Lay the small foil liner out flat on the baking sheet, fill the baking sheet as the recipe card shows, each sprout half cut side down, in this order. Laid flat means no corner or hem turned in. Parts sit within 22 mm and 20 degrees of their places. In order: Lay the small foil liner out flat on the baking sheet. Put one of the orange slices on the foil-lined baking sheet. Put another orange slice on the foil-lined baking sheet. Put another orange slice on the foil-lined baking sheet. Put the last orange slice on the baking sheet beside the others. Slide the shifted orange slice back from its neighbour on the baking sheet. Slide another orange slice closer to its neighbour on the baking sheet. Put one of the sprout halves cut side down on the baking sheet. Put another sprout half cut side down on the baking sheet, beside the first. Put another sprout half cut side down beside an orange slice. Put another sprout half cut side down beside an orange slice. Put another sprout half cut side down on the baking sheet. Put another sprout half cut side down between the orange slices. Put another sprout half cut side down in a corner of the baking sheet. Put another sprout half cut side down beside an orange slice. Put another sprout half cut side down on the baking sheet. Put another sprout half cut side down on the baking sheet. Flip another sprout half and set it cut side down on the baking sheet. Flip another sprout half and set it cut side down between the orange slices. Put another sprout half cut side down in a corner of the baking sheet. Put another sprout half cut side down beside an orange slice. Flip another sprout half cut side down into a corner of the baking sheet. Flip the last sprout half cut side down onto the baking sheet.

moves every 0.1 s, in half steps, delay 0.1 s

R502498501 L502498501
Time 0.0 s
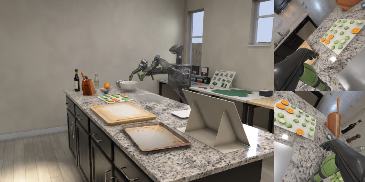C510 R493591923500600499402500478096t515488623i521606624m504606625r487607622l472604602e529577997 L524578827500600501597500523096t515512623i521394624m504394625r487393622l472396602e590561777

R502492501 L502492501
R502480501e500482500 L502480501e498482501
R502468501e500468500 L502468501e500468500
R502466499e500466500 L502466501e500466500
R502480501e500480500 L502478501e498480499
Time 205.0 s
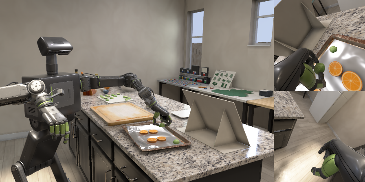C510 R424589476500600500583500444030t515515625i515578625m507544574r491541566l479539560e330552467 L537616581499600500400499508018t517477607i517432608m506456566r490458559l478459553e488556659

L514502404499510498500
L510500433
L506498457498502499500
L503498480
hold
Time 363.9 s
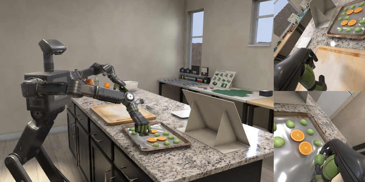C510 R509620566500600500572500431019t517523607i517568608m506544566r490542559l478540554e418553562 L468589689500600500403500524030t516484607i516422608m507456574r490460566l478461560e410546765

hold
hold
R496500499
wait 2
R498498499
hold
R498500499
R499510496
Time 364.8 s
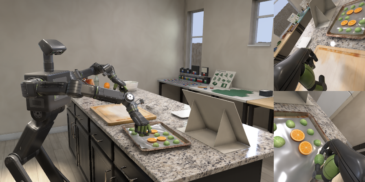C510 R509620566500600500572500431019t517523607i517568608m506544566r490542559l478540554e418554562 L468589689500600500403500524030t516484607i516422608m507456574r490460566l478461560e410546764

R500522492
R500534494
R499540496
R498534499
R497522497t499501500i501495498
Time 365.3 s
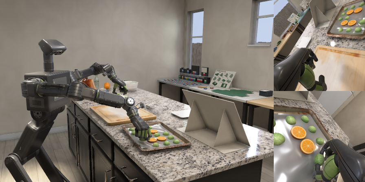C510 R509628566500600500573500431019t517523607i517568608m506544566r490542559l478540554e419558563 L468589689500600500403500524030t516484607i516422608m507456574r490460566l478461560e410546764

R495508497i500498500
R496500499t500499500i500501500
Rt500496500i500504500
Rt498494500i499506500
Rt499495500i499507500m500500504r500499503l500500502
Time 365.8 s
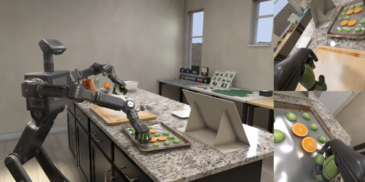C510 R509631565500600500572500431022t517520607i517570608m506544566r490542559l478540554e419560564 L468589689500600500403500524030t516484607i516422608m507456574r490460566l478461560e410546764

Rt500499499m500500506r500499505l501498503
Ri500502499m500500506
R496494499m500500504r500499504l501499503
R498472499m500500503r500500502
R495446497t499498501i499502500r500500502
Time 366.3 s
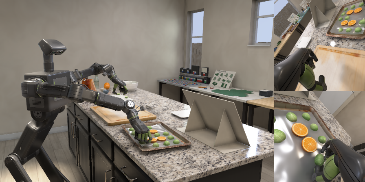C510 R509631566500600500572500431027t516518606i516576608m506544572r490541564l479538557e419560563 L468589689500600500403500524030t516484607i516422608m507456574r490460566l478461560e410546764

R482420495500498500500l500501501e487442475
R464406491500496500500
R438412486500490500500i500501500
R415430485500484500500
R399450481502480499500
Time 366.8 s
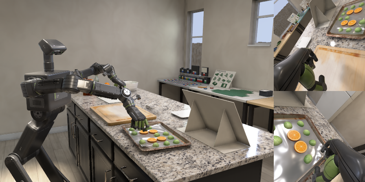C510 R502611564500600499575499434030t515516607i516578608m506544574r490541566l479539559e413544553 L468590689500600500403500524030t516484607i516422608m507456574r490460566l478461560e410546764

R393462481502478501500
R391468481501476502500 L498498499
R391468483501474502500
R391468483501474502500
R389468482501474502500e396492442
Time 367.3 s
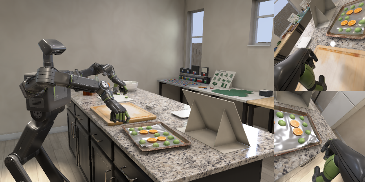C510 R475600559501600500587499451030t515516607i516578608m506544574r490541566l479539559e390534530 L468589689500600500403500524030t516484607i516422608m507456574r490460566l478461560e410546764

R391468481501476502500
R393468483501476502500
R398470483501480502500
R406472483501484502500
R428478487501488504500
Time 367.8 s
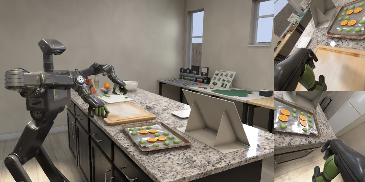C510 R446592555501600500595499470030t515516607i516578608m506544574r490541566l479539559e360537516 L468589689500600500403500524030t516484607i516422608m507456574r490460566l478461560e410546764

R452486493501492502500
R476492496
hold
R498498501
hold
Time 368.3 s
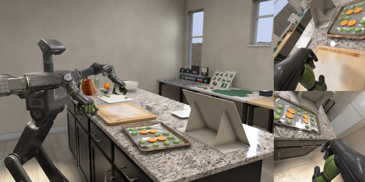C510 R435589552501600500597499476030t515516607i516578608m506544574r490541566l479539559e348542513 L468589689500600500403500524030t516484607i516422608m507456574r490460566l478461560e411546764

B499501501
B495507511
B488517528
B481526544
R494492516 B477531551
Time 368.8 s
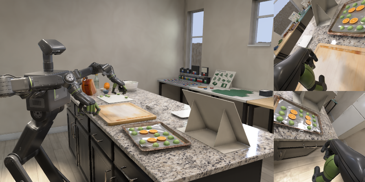C510 R438590561500600501598500482030t515516607i516578608m506544574r490541566l479539559e355542521 L463589699500600501402499518030t516484607i516422608m507456574r490460566l478461560e398546776

B478530549
B484522535
L502498487502500499500 B492511518
B496508513
R507508481502500501500 B493516525
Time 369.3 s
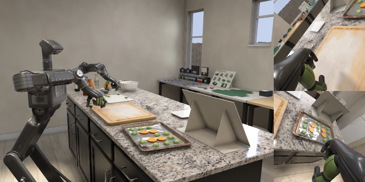C510 R441588591501600499600499495030t515516607i516578608m506544574r490541566l479539559e364542533 L448590730501600499400501505030t516484607i516422608m507456574r490460566l478461560e379546792

B487528542
B483535552
B483534550
B487526537
B494513517
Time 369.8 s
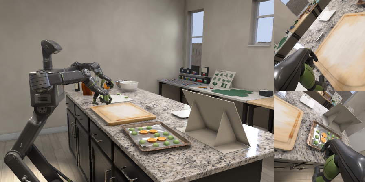C510 R445589620500600500600500510030t515516607i516578608m506544574r490541566l479539559e377542553 L432590759500600499400500490030t516484607i516422608m507456574r490460566l478461560e352547811

hold
hold
hold
hold
L490500517
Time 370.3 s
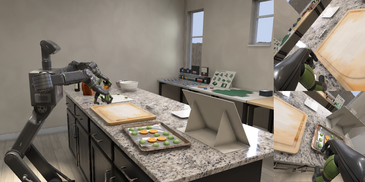C510 R447590622500600501599500512030t515516607i516578608m506544574r490541566l479539559e378543556 L429589761500600501401500488030t516484607i516422608m507456574r490460566l478461560e349546814

hold
hold
hold
hold
L498504521
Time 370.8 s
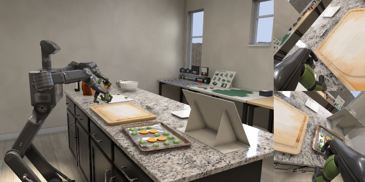C510 R446589625500600500599500512030t515516607i516578608m506544574r490541566l479539559e379542557 L428589763500600500401500488030t516484607i516422608m507456574r490460566l478461560e348546814

L492512552
L489522580
L491526598
L490528605
L492528602
